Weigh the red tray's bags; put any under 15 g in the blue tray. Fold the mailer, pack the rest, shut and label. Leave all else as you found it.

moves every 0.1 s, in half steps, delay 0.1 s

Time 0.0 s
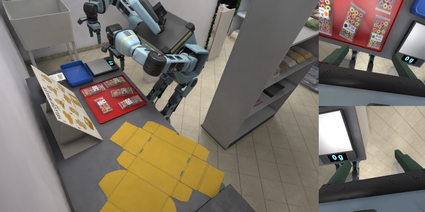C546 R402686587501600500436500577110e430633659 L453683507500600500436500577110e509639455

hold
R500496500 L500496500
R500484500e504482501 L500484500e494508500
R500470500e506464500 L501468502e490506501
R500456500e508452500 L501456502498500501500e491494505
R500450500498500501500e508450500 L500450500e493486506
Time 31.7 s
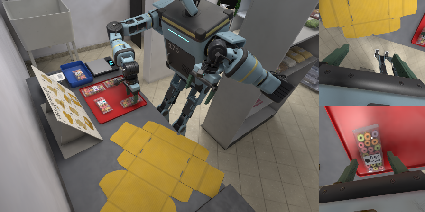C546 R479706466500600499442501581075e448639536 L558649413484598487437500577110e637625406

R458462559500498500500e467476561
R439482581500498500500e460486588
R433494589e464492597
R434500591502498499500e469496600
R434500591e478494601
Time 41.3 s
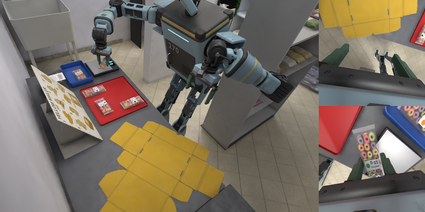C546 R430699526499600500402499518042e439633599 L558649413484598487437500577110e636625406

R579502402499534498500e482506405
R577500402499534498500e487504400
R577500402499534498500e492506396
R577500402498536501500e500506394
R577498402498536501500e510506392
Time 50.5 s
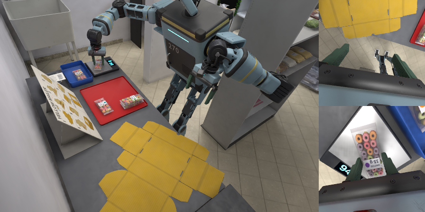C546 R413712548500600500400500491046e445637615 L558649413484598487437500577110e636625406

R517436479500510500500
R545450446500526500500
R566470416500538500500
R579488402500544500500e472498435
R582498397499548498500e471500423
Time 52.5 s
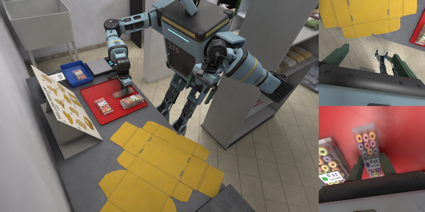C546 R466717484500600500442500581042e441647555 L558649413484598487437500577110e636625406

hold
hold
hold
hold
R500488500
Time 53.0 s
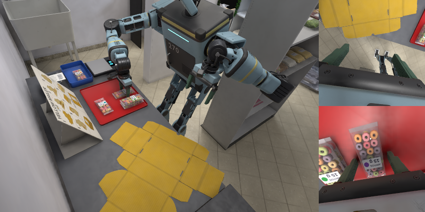C546 R466717484500600500442500581075e441647555 L558649413484598487437500577110e636625406

R500468500e496476501
R498444499500504500500e494466502
R495426495500508500500e494460502
R485434483499524498500e498468492
R470458465499550498500e504482478
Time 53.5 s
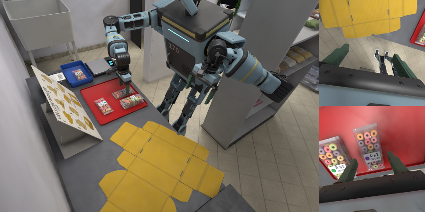C546 R466707483500600500444500583075e440641556 L558649413484598487437500577110e636625406

R460484453501570498500e509496464
R454496446502578499500
R454500446500580500500
R457500448498578501500
R457500449500576500500
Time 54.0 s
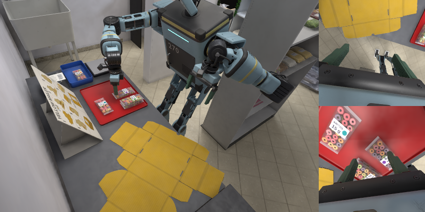C546 R454701470501600500509500600075e444640545 L558649413484598487437500577110e636625406

R455500448500576500500e524498450
R455502450501576502500e526496449
R458502451501572502500e529498448
R466502459500560500500
R476498471498542501500
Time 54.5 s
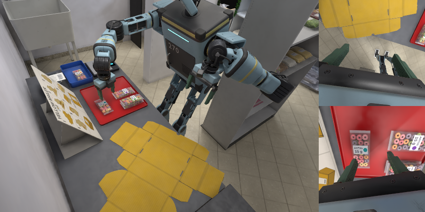C546 R443701456501600501571499571075e451640531 L558649413484598487437500577110e636625406

R485500483499526502500
hold
hold
hold
R498520492
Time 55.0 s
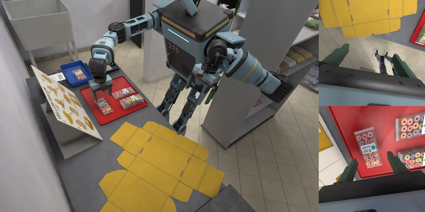C546 R441701453500600500581500558075e453640529 L558649413484598487437500577110e636625406

R496542486
R498558486
R497558488
R498556494
R499544498
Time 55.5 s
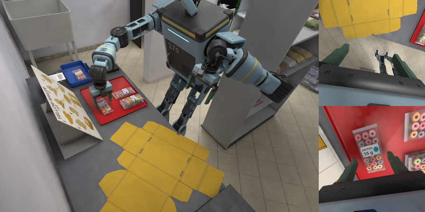C546 R440713450500600500581500558075e458647524 L558649413484598487437500577110e636625406

R502524499
R500508500500500500461
hold
hold
hold
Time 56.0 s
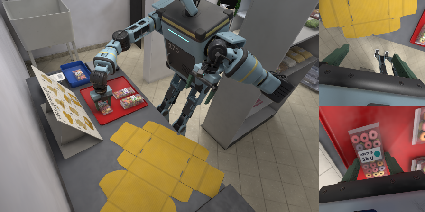C546 R440717450500600500581500559058e459649524 L558649413484598487437500577110e636625406

R500496500
R500472500
R499442502e482466511
R495422518e467454530
R490418538500498500500e455456549
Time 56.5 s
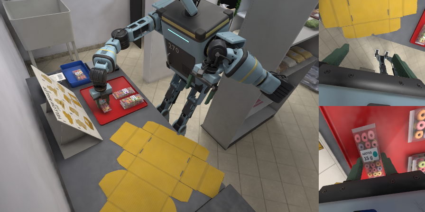C546 R440709451500600500581500558044e455643527 L558649413484598487437500577110e636625406

R480444572500496500500e442472582
R472476603500494500500e436486609
R469498621501494498500e441496620
R467498621499494498500e454496620
R469502621502496499500
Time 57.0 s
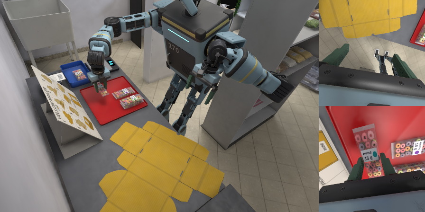C546 R433700474500600500578500562042e440639554 L558649413484598487437500577110e636625406

R468498619502494499500
R469502622502494499500
R469502621500494500500
R469502621500494500500e503490611
R468500619502494499500
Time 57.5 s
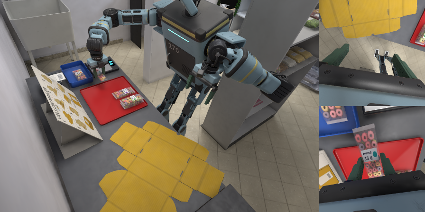C546 R424700506499600499575501566042e437638586 L558649413484598487437500577110e637625406

R468498619502496499500
R469502621501496498500
R468500619500494500500
R470506612500494500500
R479530582
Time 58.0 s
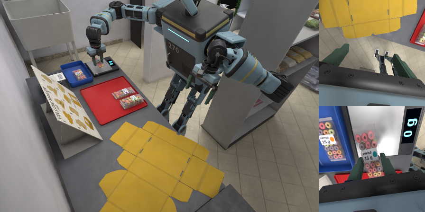C546 R416700535500600500572500569042e442636608 L558649413484598487437500577110e637625406

R485554552502498499500
R492558523
R497544505e499504498
R500524500
R499508498498500501533
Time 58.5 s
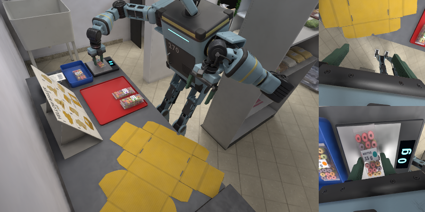C546 R413711548500600500571500571042e445638615 L558649413484598487437500577110e637625406

R502502499500500500500
hold
hold
hold
hold
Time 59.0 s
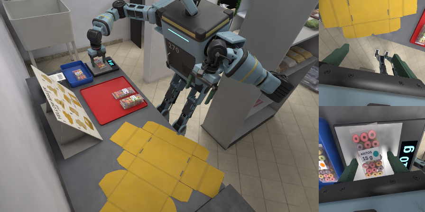C546 R413712548500600500571500571075e445638615 L558649413484598487437500577110e637625406

hold
hold
R500500500500500500461
hold
hold
hold
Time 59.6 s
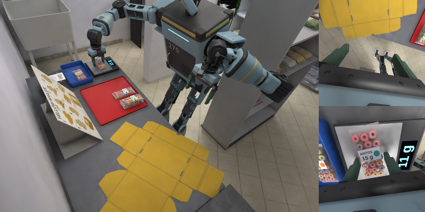C546 R413712547500600500571500571055e445638615 L558649413484598487437500577110e637625406

R500484500
R498458501
R485442483500502500500
R462446459500506500500
R438464434500510500500
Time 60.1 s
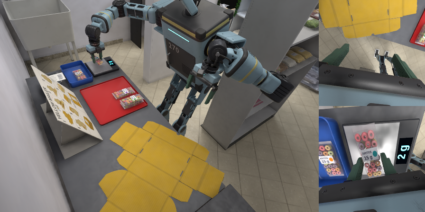C546 R409702544500600500572500569043e443636612 L558649413484598487437500577110e637625406

R424484419500514500500
R421498414500514500500e467502387
R421502414500514500500e475500378
R431516428501512502500
R456544452501508502500
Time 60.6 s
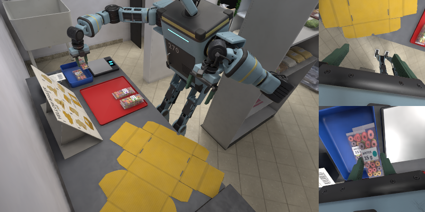C546 R390701522501600500580499560041e436638582 L558649413484598487437500577110e636625406

R477564477
R490558492
R496540499
R501518502
R502506501500502500534
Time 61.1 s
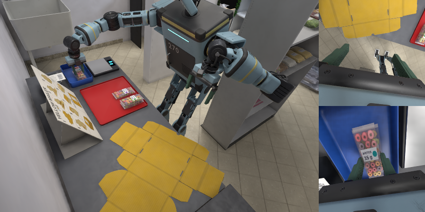C546 R387712519500600500581500559041e437644575 L558649413484598487437500577110e636625406

hold
R500500500500500500500
hold
hold
hold
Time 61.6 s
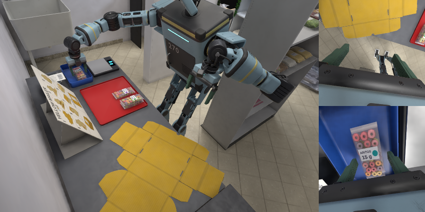C546 R387712519500600500581500559075e437644575 L558649413484598487437500577110e636625406

R498492501
R498478501
R501460498500498500497
R505446495501494502500
R513446480504478507500 L489508497498498501489
R531460452509448518500e498470494 L468526490497494503500
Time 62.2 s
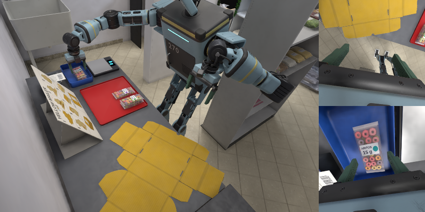C546 R387703518499600500579501561075e437639577 L558649413484598487437500577110e636625406

R545480430514424527500e498476484 L441550481495488504471
R550490418515414531500e500484477 L418568473493482506500
R550496416513412532460e501492475 L404578468491480506477
R549492414508412531460e502490477 L400578467491480506500
R552494411505412532460e501494481 L398582470491480506476
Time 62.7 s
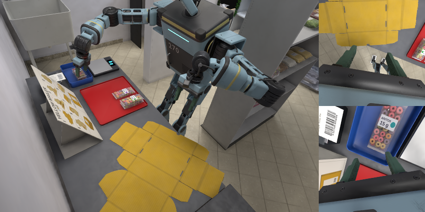C546 R399698499471596500517505598052e437634571 L539665406482596479427502568062e619629400

R554494409496414532460e499500490 L400580469490480509500
R557492406490412532470e499502498 L400580467490480509477
R559490405483412529500e499506504 L400580467490478509500
R558492409481416528500e501510504 L400578469489478507479
R558494416482420526500e501512502 L402578469489480507500
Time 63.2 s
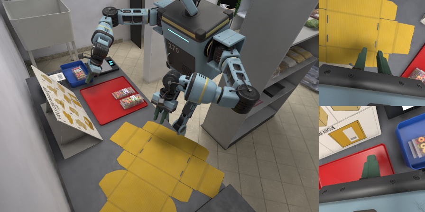C546 R415697474459583463439505579000e437635570 L512686398482593468415501553019e595638398

R549492429483432521500e501508498 L412568472490484509488
R536498451487452514500 L436554480493488506500
R521496469492472508500 L459528486495492505500
R509500487 L482514495
R501500498498498501500
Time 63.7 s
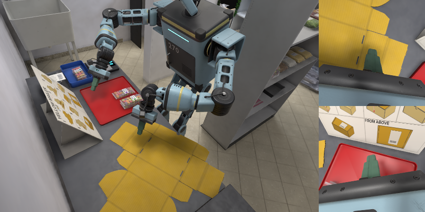C546 R425696460471572437409500542000e437637569 L495700393482590460409500543000e581644401

hold
hold
hold
B499503500
B499506499
